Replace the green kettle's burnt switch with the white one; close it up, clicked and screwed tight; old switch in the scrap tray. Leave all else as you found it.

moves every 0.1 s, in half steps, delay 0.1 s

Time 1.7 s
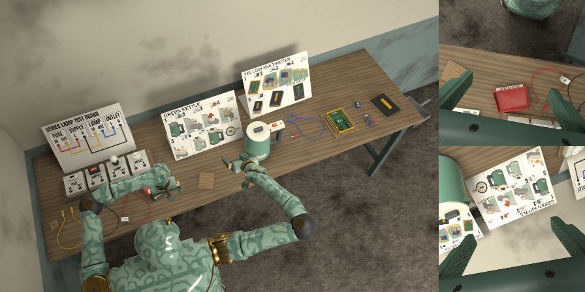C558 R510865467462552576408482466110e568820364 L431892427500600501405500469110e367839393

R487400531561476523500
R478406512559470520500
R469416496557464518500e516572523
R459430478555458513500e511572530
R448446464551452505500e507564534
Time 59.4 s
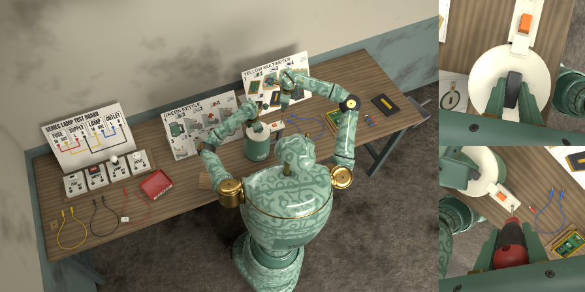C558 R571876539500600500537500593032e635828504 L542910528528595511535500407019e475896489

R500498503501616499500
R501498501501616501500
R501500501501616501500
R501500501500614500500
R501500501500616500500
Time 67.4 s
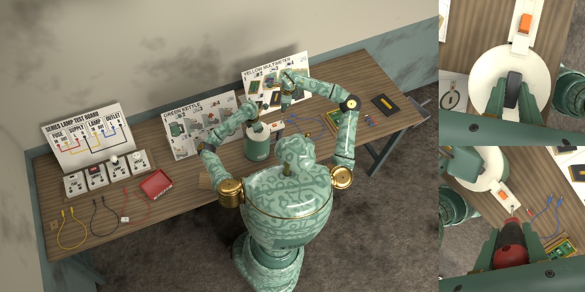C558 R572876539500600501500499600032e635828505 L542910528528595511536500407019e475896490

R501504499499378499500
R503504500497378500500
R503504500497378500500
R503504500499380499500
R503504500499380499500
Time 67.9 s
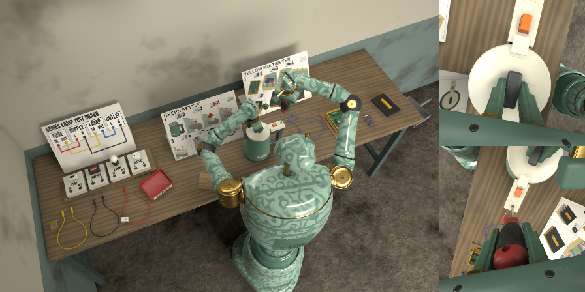C558 R572876539500600500411500546032e636828504 L542910528528595511536500407019e475896490

R503504500499386499500
R501504501499428499500
R500504500499472499500
hold
hold
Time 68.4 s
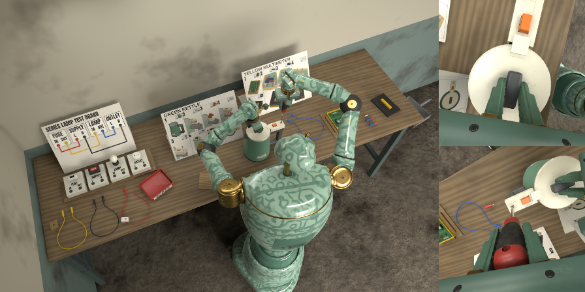C558 R572876539500600500401500484032e636828504 L542910528528595511536500407019e475896490

R501498499
R501492499500504500500
R501492499500542500500
R499494499500584500500
R497498500500604500500
R497500500500608500500e497496497
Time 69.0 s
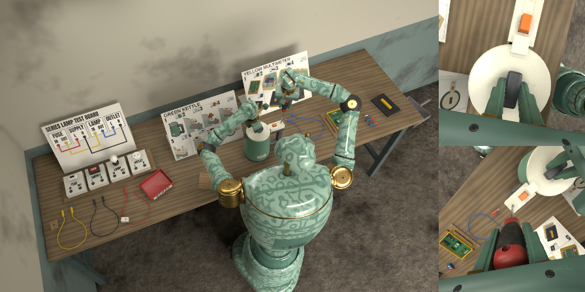C558 R572875539500600500401500515032e636827504 L542910528528595511536500407019e475896490

R499500499501608501500
R499498499501608501500
R499498501501608501500
R497500503500608500500
R499500501500606500500
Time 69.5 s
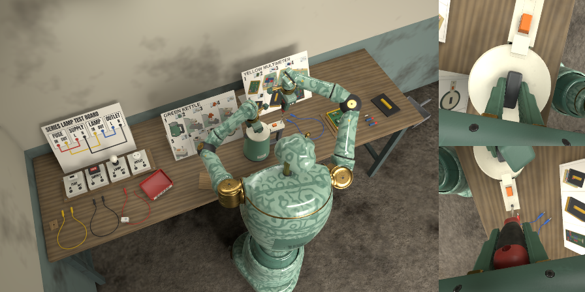C558 R572875539500600500472499596032e635827504 L542910528528595511535500407019e475896490

R499500501500608500500
R499498501500608500500
R499498501500608500500
R501500501503608500500
R501500501503608500500
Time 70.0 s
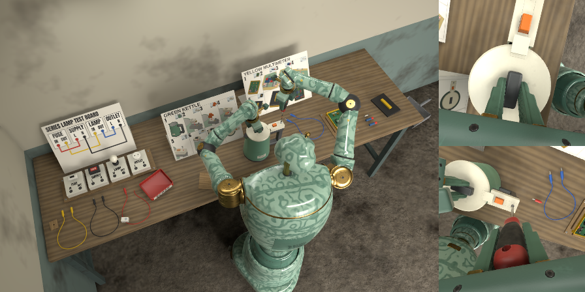C558 R571875539500600500567500574032e634828504 L542910528528595511535500406019e475896490

R501500501500606500500
R500500503500600500500
R500506500500564500500
R500510500500516500500
R500508500500458500500
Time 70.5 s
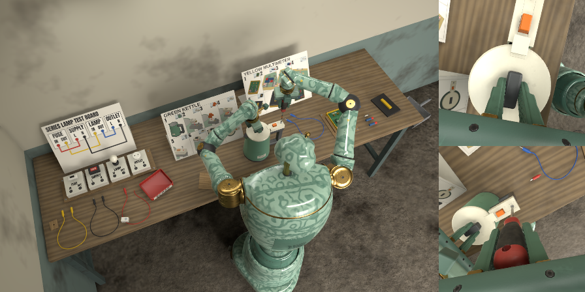C558 R571876540500600500600500505032e634828505 L542910528528595511535500406019e475896490

R499504499500414500500
R499504499500396500500
R500504497500390500500
R500504497500390500500
R501504499499390499500
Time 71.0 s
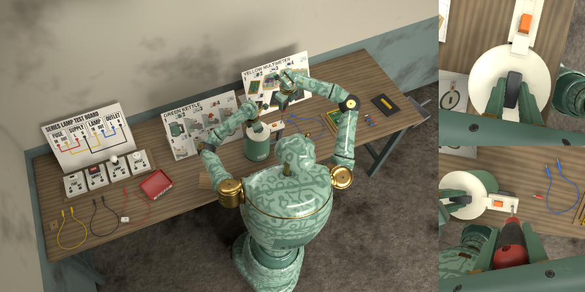C558 R571876539500600501565499576032e635828505 L542910528528595511536500407019e475896490

R501504499499390499500
R501504499499390499500
R501504499497390500500
R503504500497390500500
R503504500499390499500
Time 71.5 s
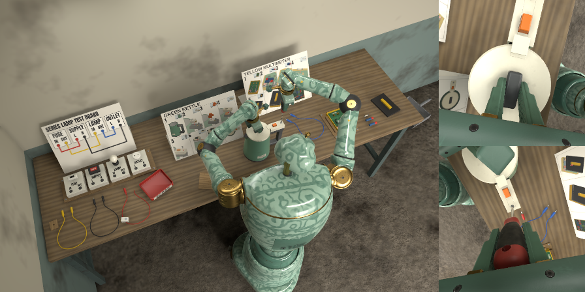C558 R572876539500600501471499596032e635828504 L542910528528595511536500407019e475896490

R503504500500398500500
R503504500500436500500
hold
R500504500499494499500
hold
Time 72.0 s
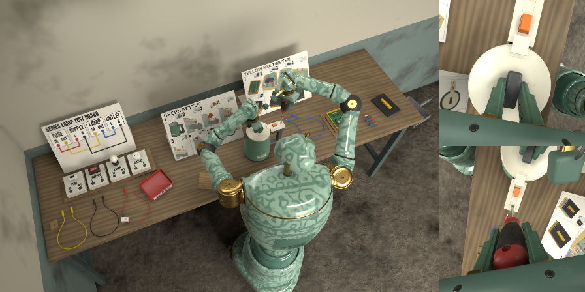C558 R572876539500600501423499564032e636828504 L542910528528595511536500407019e475896490

hold
L501498501
L501494501
L500492500
L499488499
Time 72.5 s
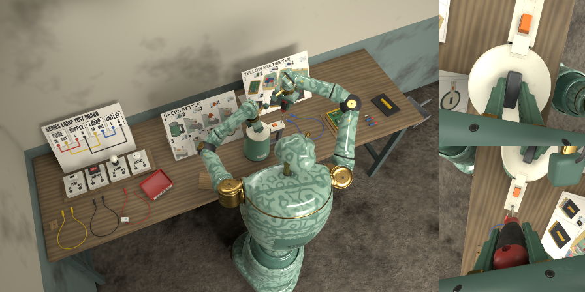C558 R572876539500600501423500564032e635828504 L542910529528595510535500406019e475896490

L499482499
L499484499
L500490500
hold
hold
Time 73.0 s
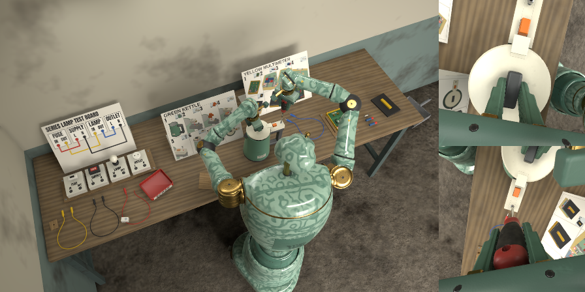C558 R572876539500600500423500564032e635828504 L542906529528595511536500407019e474893490

hold
R501494499 L501486499
R504482499500500500500 L496470498500498500500
R520468492500506500500 L479454495500492500500
R542460486500512500500 L455448487500488500500
R575466475500520500500 L425462477500486500500
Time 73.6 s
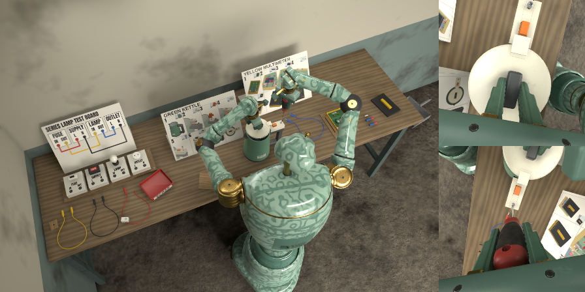C558 R574873538500600500424500565032e636826503 L540901528528595511538500408019e472888491

R602478467500528500500 L400484470500486500500
R617484462500534500500e603498447 L387500468500484500500e410508436
R624486461499534499500 L383512466499484501500
R624486461499534499500 L388528466499484501500
R624486461499536499500e593532442 L401544471499484501500
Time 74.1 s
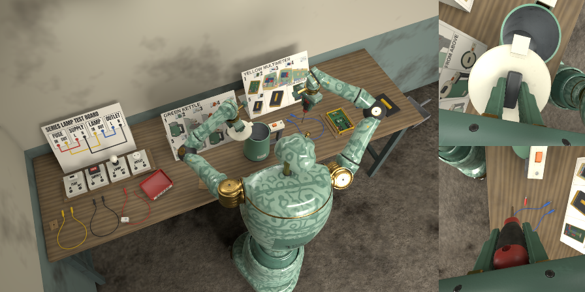C558 R601867530499600501444499583032e661825491 L514897521527595516551500414019e450885477

R624486461499536499500e587548448 L429570481499484501500
R625488462499534499500e579550444 L460594488499482501500
R622488465499534499500e568546441 L482612495499482501500
R612488466500532497500e555544447 L493620498500484500500
R583492473500524497500e536534459 L499624499500484500500e526596452
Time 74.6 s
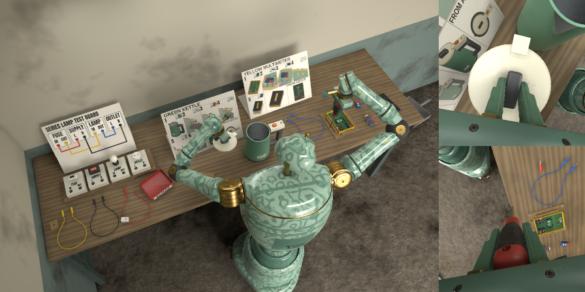C558 R631864521499600500470499595032e684837475 L497914516524595519563500422019e441901459

R552494483499516499500 L499622499501484501500
R524496491 L499618499501486501500
L500604500500488500500
L500580500
L500554500501498501500e524536476
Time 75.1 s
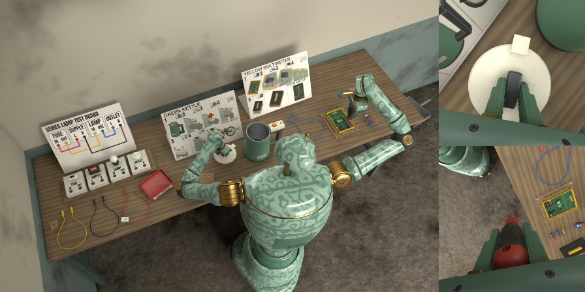C558 R647862516500600500486500599032e689842468 L497950516521595522574499433019e449923447

L500530500e516522485
L501514499500498500521
hold
L500500500500500500500
hold
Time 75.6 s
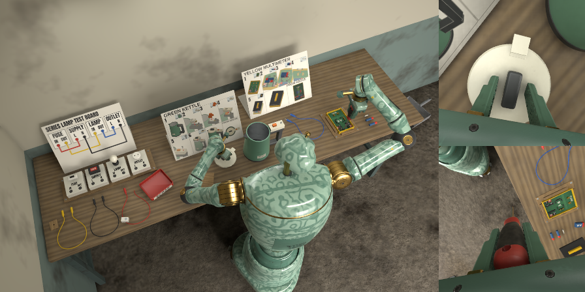C558 R647862516500600500486500599032e689842468 L497958516520595522575499434040e453928443

hold
hold
L499486499
L499466499
L500436497499504501500
L501410499497508503500
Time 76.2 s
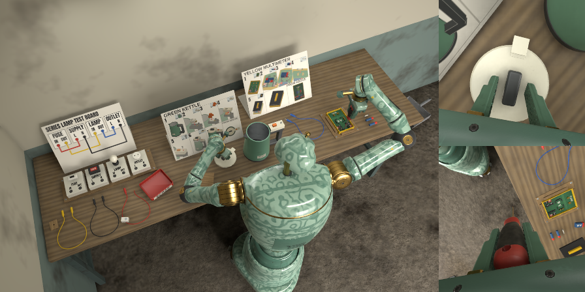C558 R647862516500600500486500599032e689842468 L496955516520595523575500434040e451926444

L501390499494512505500
L506380500493516507500
L517376504491516508500
L531382507491516508514
L550392514494516508500
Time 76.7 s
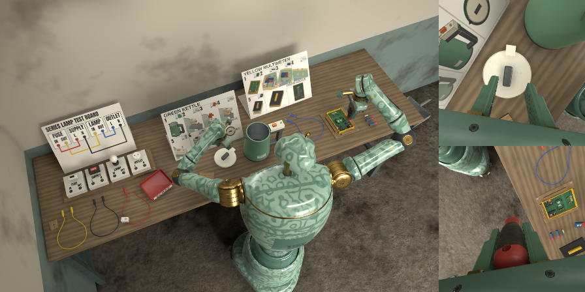C558 R647862516500600500486500599032e689842468 L498926517517597516567500426040e444904461

L567410520494516508500
L588434525494518508500
L603456530494516508500
L612474534494516508500
L616486535497516508500
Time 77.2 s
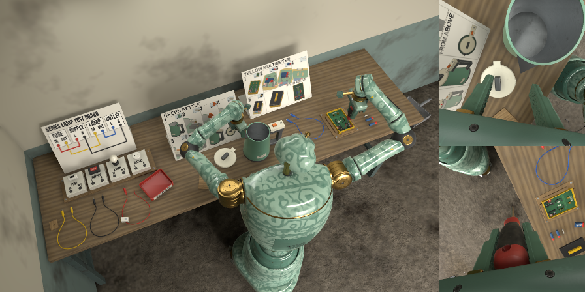C558 R647862516500600500486500599032e689842468 L519904523511599507554500416054e458881484

L619494535497516508500
L619498535497516508500
L616500535498516507500
L607502532500516506500
L581504524498512504500
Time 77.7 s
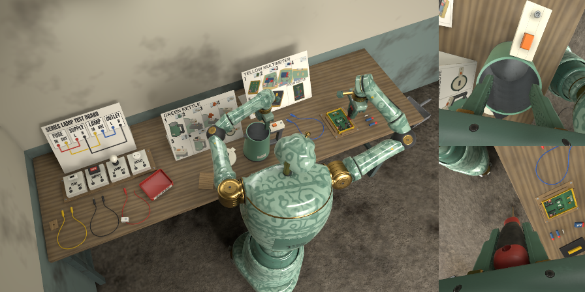C558 R647862516500600500486500599032e689842468 L551902533503600501541500409054e491873498

L552502515500506503500e561484502
R499498499 L524502508e524488500
L507500502501502499500
L500500500
hold
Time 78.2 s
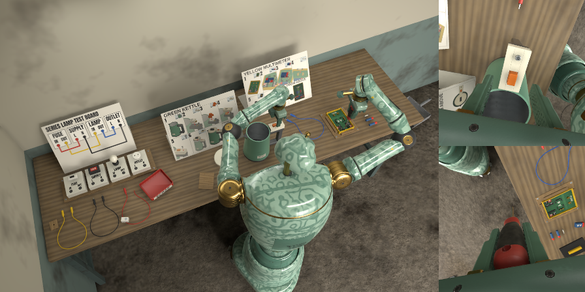C558 R647862516500600500486500599032e689842468 L563903537500600500536500407054e506870499

hold
hold
L499514499
L500532497
L500546497
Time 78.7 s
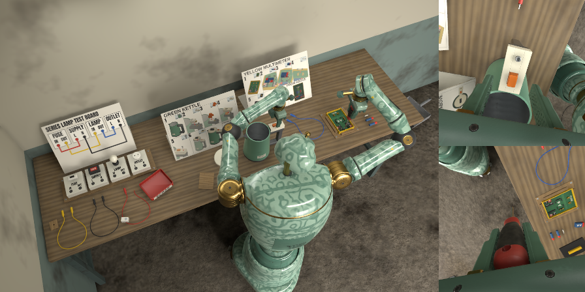C558 R647862516500600500486500599032e689842468 L563905537500600500535500406054e506871499

L500550497
L499540499
L499528499
hold
hold
